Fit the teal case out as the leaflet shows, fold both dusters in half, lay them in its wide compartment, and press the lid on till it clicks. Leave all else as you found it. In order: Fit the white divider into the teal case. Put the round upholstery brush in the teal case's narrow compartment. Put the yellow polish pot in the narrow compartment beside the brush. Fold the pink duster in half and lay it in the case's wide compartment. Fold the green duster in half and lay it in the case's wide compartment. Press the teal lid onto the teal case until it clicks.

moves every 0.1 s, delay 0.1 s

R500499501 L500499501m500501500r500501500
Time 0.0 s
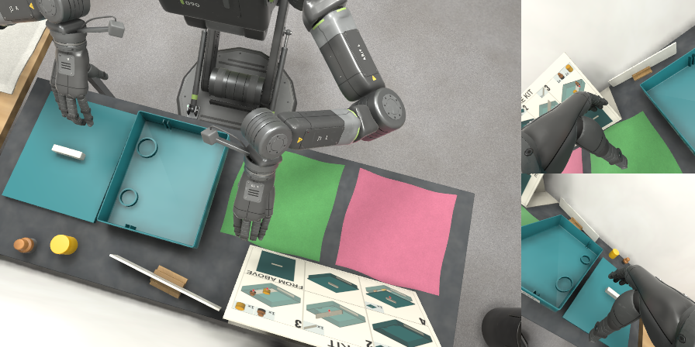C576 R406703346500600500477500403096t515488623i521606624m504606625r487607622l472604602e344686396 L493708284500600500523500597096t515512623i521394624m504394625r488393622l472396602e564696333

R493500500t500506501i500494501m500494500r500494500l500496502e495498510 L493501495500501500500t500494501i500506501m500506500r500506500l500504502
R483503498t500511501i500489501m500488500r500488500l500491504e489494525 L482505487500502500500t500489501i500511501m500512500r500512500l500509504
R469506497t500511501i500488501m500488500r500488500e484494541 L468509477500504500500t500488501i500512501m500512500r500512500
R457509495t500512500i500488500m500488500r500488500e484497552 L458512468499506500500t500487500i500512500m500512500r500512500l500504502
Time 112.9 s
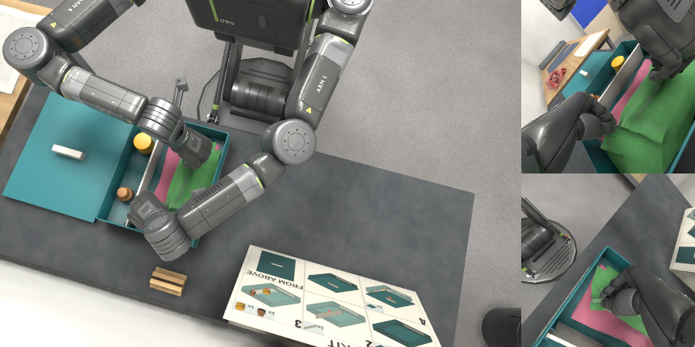C576 R455736327462592511588540475000t514541625i523552626m503551626r487547622l473549609e383681361 L439734287500600500574501433000t514458626i523448626m503449627r488453622l473451609e515689315

R500486501498500491500 L504488501e502488497
R500484501497500489500 L505486501500500499500e502487498
R501483501497500488500 L506485500500500499500e501487498
R502480501496500487500 L507483500499500498500e502484497
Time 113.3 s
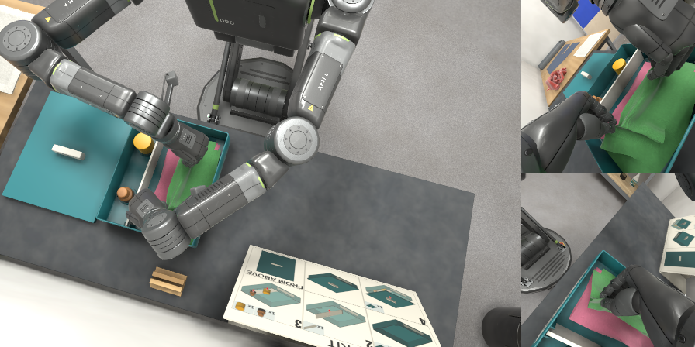C576 R455731326473596508592528474000t514541625i523552626m503551626r487547622l473549609e379682365 L440730287501600500574499433000t514458626i523448626m503449627r488453622l473451609e517685314

R503480501496500487500 L507482500499500497500e500483498
R504480500496500488500 L509482499499500496500e500483499
R506481499497500488500 L511481498499500496500
R509482498497500489500 L513481497499500497500
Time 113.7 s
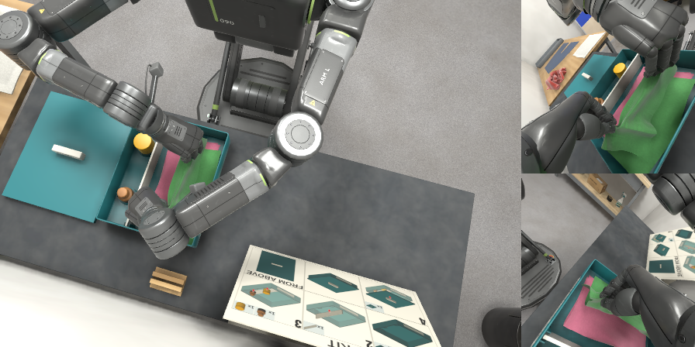C576 R457723326491600502596510473000t514541625i523552626m503551626r487547622l473549609e374683372 L443723286505600498574495433000t514458626i523448626m503449627r488453622l473451609e518679313

R512484498497500489500 L515481497499500497500
R514487497497500490500 L516482497499500497500
R515489497498500491500 L516483497
R516491496498500492500 L516486497500500498500
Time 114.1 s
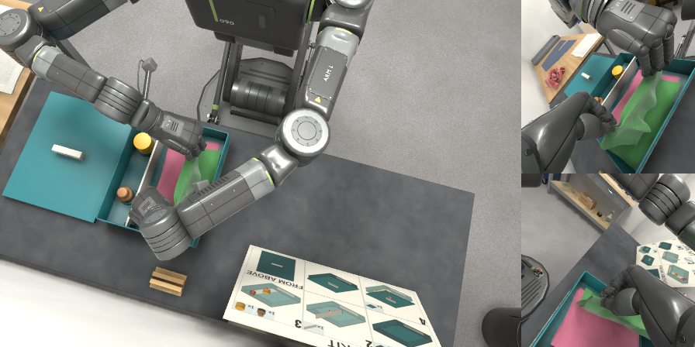C576 R461717325506600498596494473000t514541625i523552626m503551626r487547622l473549609e373685374 L448716285509600497574491433000t514458626i523448626m503449627r488453622l473451609e521674312

R516494496498500493500 L516489497500500498500
R516496497499500495500 L514491497499500498500
R515497497499501496500e505501494 L514493497
R515497498499501496500e505500494 L513495498500501499500
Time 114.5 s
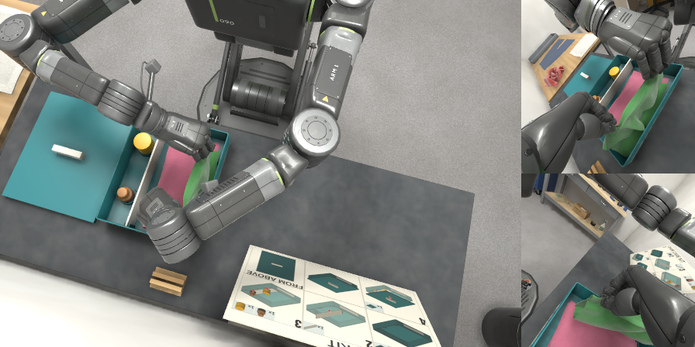C576 R468715323515599496595484473000t514541625i523552626m503551626r487547622l473549609e374687372 L454712283512599496574489434000t514458626i523448626m503449627r488453622l473451609e525672311

R513498498499500497500 L512496498
R510499499 L508498499
R505500499500500499500
L502499501
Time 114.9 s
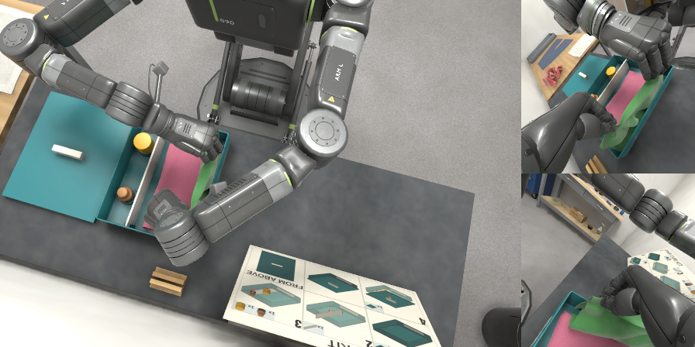C576 R472714322519598495594480473000t514541625i523552626m503551626r487547622l473549609e376687369 L458711282513599496573488433000t514458626i523448626m503448627r488453622l473451609e527671310

R501499501
hold
hold
hold
L501499502495499501500
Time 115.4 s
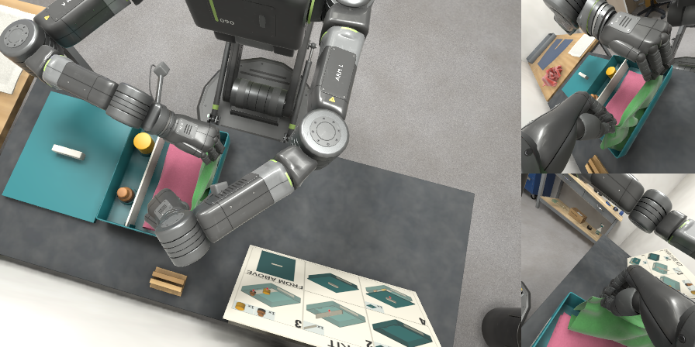C576 R473714321520598495594479473000t514541625i523552626m503551626r487547622l473549609e376687369 L458711282513599496573488433000t514458626i523448626m503448627r488453622l473451609e528672310

L501499503490499503500
L503499504485498504500e531496495
L503500504483498505500e532495496
L503500505482498506500e531496497
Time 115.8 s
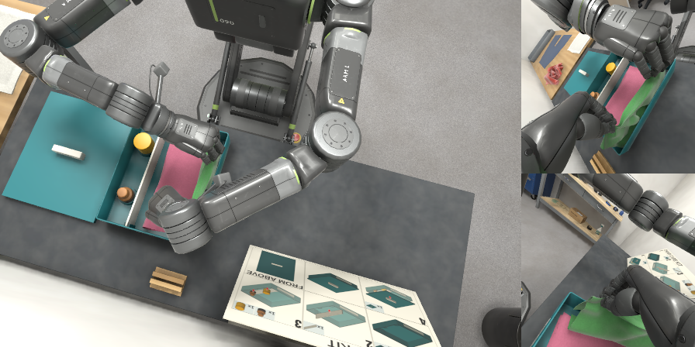C576 R473714321520598495594479473000t514541625i523552626m503551626r487547622l473549609e376687369 L458711282510598485575482436000t514458626i523448626m503449627r488453622l473451609e535671309

L502500505482499507500e529498498
L502500504484499507500e525497499
L501500503488499505500e518499500
L501499502493500503500
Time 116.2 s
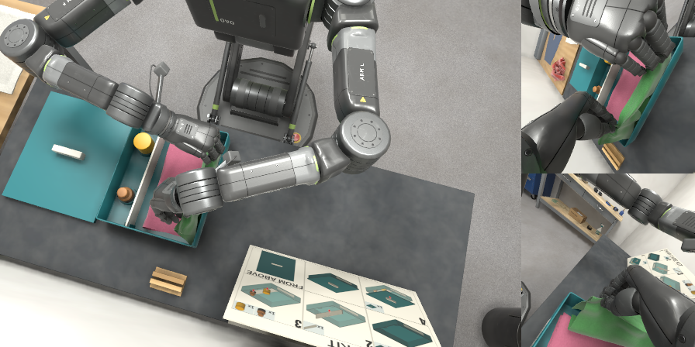C576 R473714321520598495594479473000t514541625i523552626m503551626r487547622l473549609e376687369 L459711283503592462578474443000t514458626i523448626m503449627r488453622l473451609e547669308

hold
hold
hold
hold
hold
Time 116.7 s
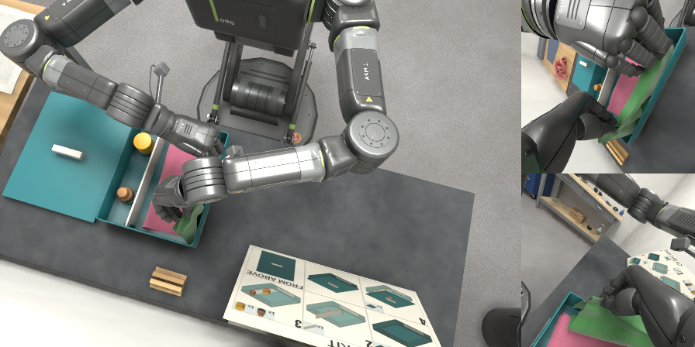C576 R473714321520598495594479473000t514541625i523552626m503551626r487547622l473549609e376687369 L459711283500590456579473445000t514458626i523448626m503449627r488453622l473451609e549669308

R502502502 L502502501
R502504501 L503506501
R502507501 L503509500
R501507501 L502510500
R500508502 L500511501
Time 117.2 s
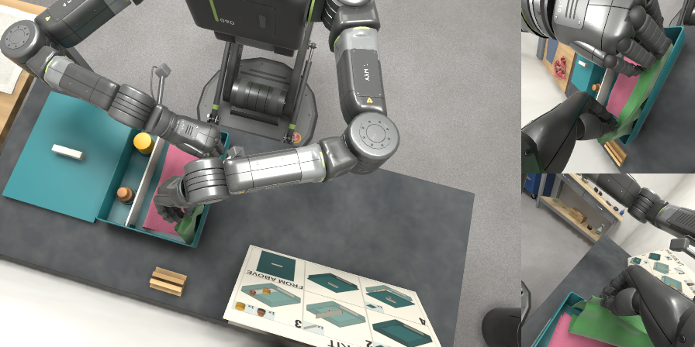C576 R473716321520598495594479473000t514541625i523552626m503551626r487547622l473549609e376688369 L459713283500590456579473445000t514458626i523448626m503449627r488453622l473451609e550670308

R498508502500500501500 L498511502
R494509503500500502500 L494511503
R491509504501500504500 L491511504
R490508505502500506500 L489511504501502500500
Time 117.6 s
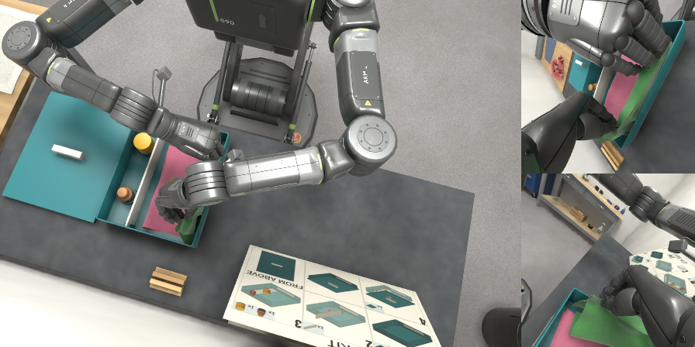C576 R472720322519598495594480473000t514541625i523552626m503551626r487547622l473549609e376690370 L458718283500590456579473445000t514458626i523448626m503449627r488453622l473451609e550673307

R491508504502500508500 L489510504502503500500
R492511503502500510500 L489510504504504500500
R494513502503500511500 L489510504504504500500
R495514502503500511500 L490510503505504500500
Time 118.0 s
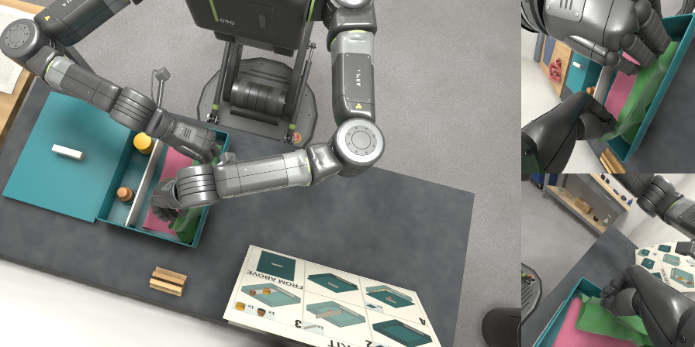C576 R468724323509600497596491473000t514541625i523552626m503551626r487547622l473549609e376689370 L453723285499591459577474441000t514458626i523448626m503449627r488453622l473451609e545676307

R495513502503500511500 L490511502505503500500
R495514502503500511500 L490512502506503500500
R495514502503500512500e508492489 L490512502507503500500
R496513502503500513500 L491512503507504500500
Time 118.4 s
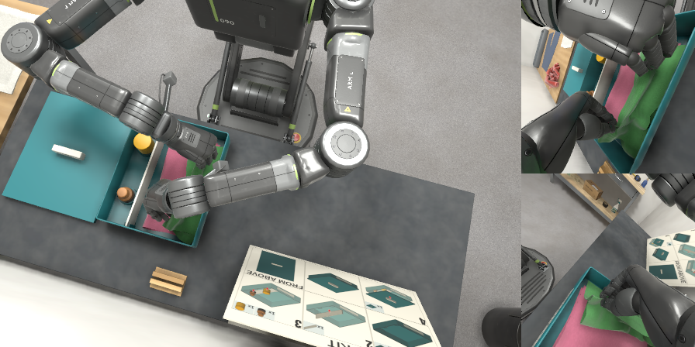C576 R465730324493600502596507473000t514541625i523552626m503551626r487547622l473549609e378687367 L449728286498594466574479436000t514458626i523448626m503449627r488453622l473451609e539680308

R496510502504500513500 L491510502506504500500
R496509502504500513500 L492509502506503500500
R496508502503500513500 L492508502506502500500
R495507503503500512500 L492508502505501501500
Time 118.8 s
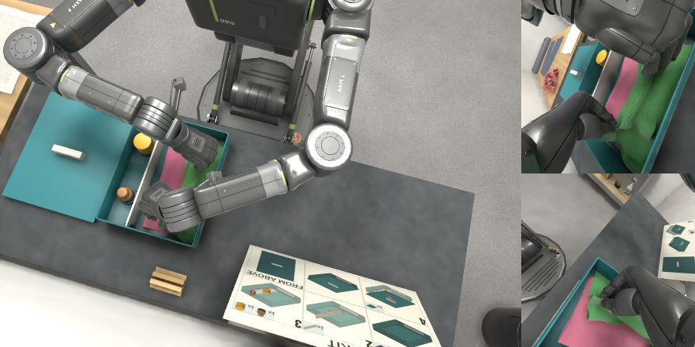C576 R462735325476597507593525473000t514541625i523552626m503551626r487547622l473549609e382684362 L445733287496597476570485430000t514458626i523448626m503449627r488453622l473451609e532684309

R495505503503500511500 L493507503504501501500e488503503
R495504503503500509500 L494505502503500501500
R496502502502500507500 L495503501502500501500
R497501502501500505500
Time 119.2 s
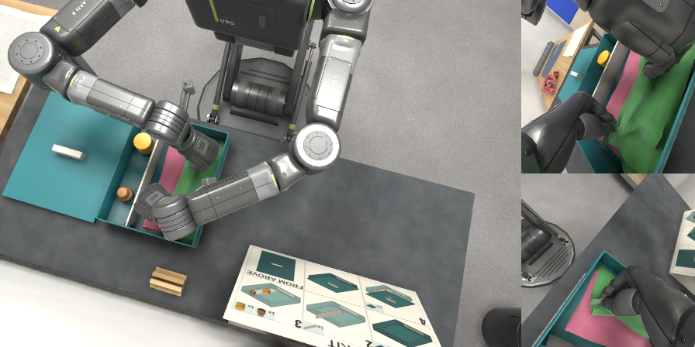C576 R459738326461592511588540475000t514541625i523552626m503551626r487547622l473549609e386681358 L442736288495598482569490429000t514458626i523448626m503449627r488453622l473451609e527686310

L499500502
L500499501500500500500
L501499501
hold
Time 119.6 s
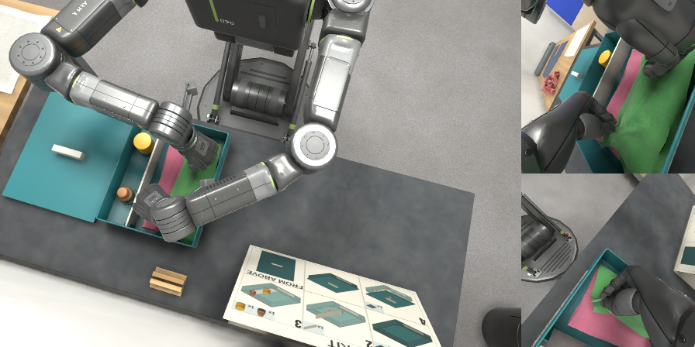C576 R458738326457590512586544475000t514541625i523552626m503551626r487547622l473549609e387681357 L441737288495598483570491429000t514458626i523448626m503449627r488453622l473451609e526687311

R501499501500500499500t502518493i497489496m501496498r500501500l499501500 Lt503480493i497512495m501507496r500498500l499499500
R500498501499500498500t502507497i498498499m501503499r500507500l499505500 Lt502492496i498503498m501499497r499492500l498493501
R498498501499500496500t501494499i499508499m500510499r500510500l499512501 L500500501501498501500t501507498i499493499m500489499r500488501l499487500
R496499502498500493500t501490500i500507499m500512500r500513500l499514500 L498500501504495502500t502512499i499490499m500488499r500486500l500486500
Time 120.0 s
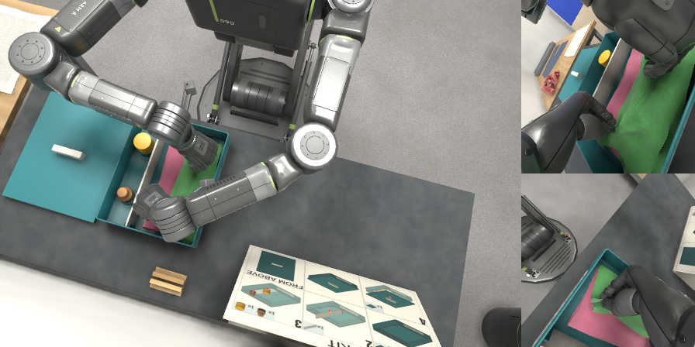C576 R458738326459591512587542475000t513540625i521552626m504553625r487551622l472552609e387681357 L441737288495598483570491429000t513458625i522447626m504446626r487449622l471447610e526687311

R493499503497500490500t502489500i500513499r500511500l501511500 L497499501506492504500t502514499i499489499m500490499r500490500
R490498504496500487500i500508499 L496499501507489504500t500508500i499493500m500497499l501495500
R488498504496500485500t500497500i500504500l501503500 L495498501507487504500i500498500
R485499505495500484500 L494498501507486503500
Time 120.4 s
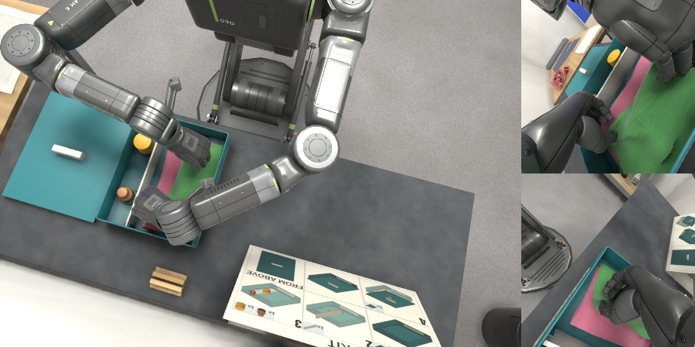C576 R455738327473596508592528474019t515530624i521564625m504563626r487564622l473565609e380684364 L439737288492599491578500438019t515470624i521436625m504436625r487437622l472435610e527689311

R484498505495500485500t500501500 L493497501507485502500
R484497505496500486500 L493496502507486501500t500499500
R485494505497500489500 L493493502506487500500
R487491505498500492500e487499524 L493491502505488500500
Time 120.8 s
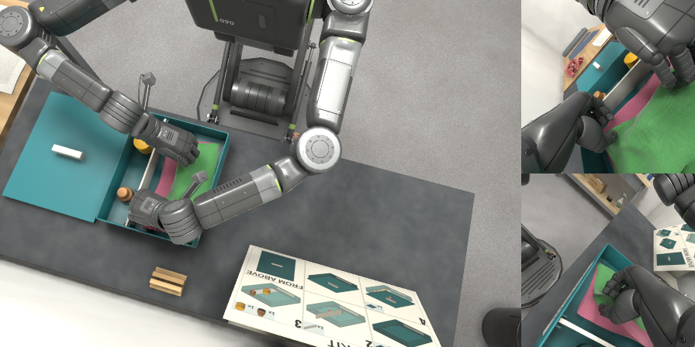C576 R449737328494600502596507473018t515530624i521564625m504563626r487564622l473566609e370689379 L436736289491600499589507455019t515470624i521436625m504437625r487436622l473435610e529690310

R490488504499500495500e491495517 L493489502504489500500
R493488503 L495488502502491499500
R496488502500500499500 L497488502501493499500
R498489501 L498490502500495499500
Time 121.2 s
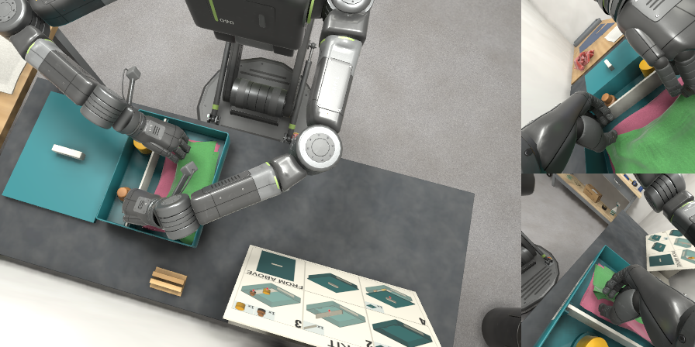C576 R445733329500600500596500473018t515530624i521564625m504563626r487564622l473566609e366688387 L433732289492600502594508468018t515470624i521436625m504437625r487436622l473435610e529688310

R500491501 L500492501500496499500
hold
R501498501
hold
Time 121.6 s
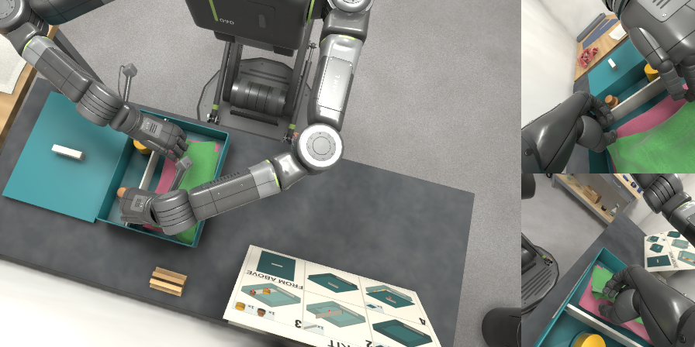C576 R445731330500600500596500473018t515530624i521564625m504563626r487564622l473566609e366687387 L432730290493600502596507473018t515470624i521436625m504437625r487436622l473435610e529686310

hold
R496488500500508500500t500494500i500505500m500505500r500505500l500505500 L508486501500499500500t500507500i500494500m500493500r500493500l500493500e507489497
R489478500500517500500t500490500i500510500m500510500r500510500l500510500 L517474502500497499500t500509500i500492500m500491500r500491500l500491500
R476475500500526501500 L535471502499496499500
R464481499500531501500i500505500 L551479504500495499500
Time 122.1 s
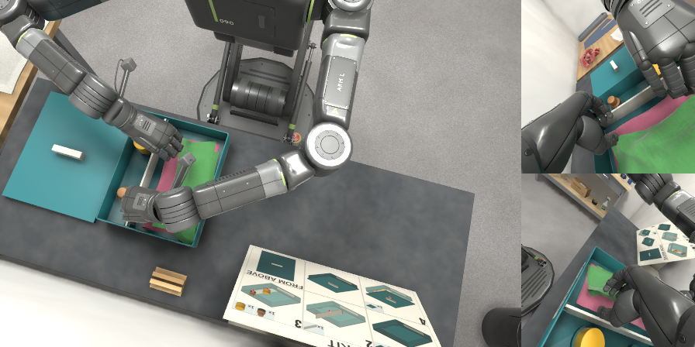C576 R441725329500600500591500458032t515524625i521571625m504570626r487571622l473573610e364685390 L436724290494600502597506475031t515476624i521430625m504430625r487429622l472427610e533682309

R453489497500535500500 L561485503500494499500e562492497
R447495497500536500500 L563489503500494499500e563492502
R443499497500536500500 L564492503500494499500e562494507
R442499497500535500500 L565491504501495499500e560496512
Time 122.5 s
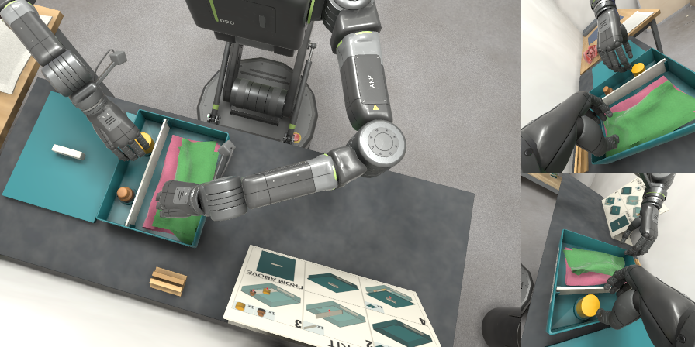C576 R422722328500600500561500421038t515521624i521573625m504573626r487574622l473576609e360681406 L460719291495600500598505483035t515478624i521428625m504428625r487428622l472426610e556679308

R442499497500535501500 L565491504501495498500e558497516
R444499497500535501500 L564491503501495498500e555497520
R444500497500535501500 L564492503500494498500e554498524
R444500497500535500500 L565491503500494499500e552498528
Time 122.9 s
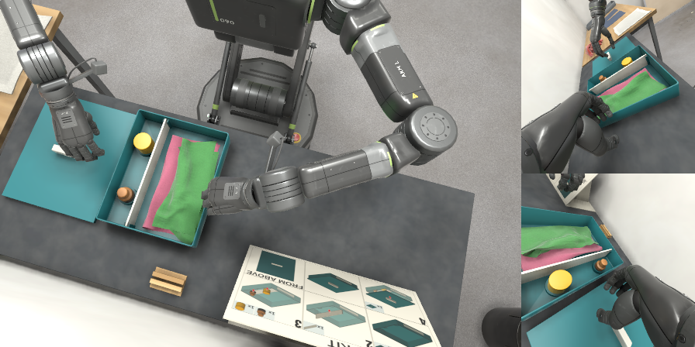C576 R398722327500600500516500401038t515521624i521573625m504573626r487574622l473576609e359680420 L486715292496600500599504490036t515478624i521428625m504428625r487428622l472426610e580677314

R451507498500529500500 L565492504501494499500e550499532
R459514498500521501500 L564491503501495499500e547498535
R472519498500511501500 L563491503500495498500
R482519499 L563491503500495498500
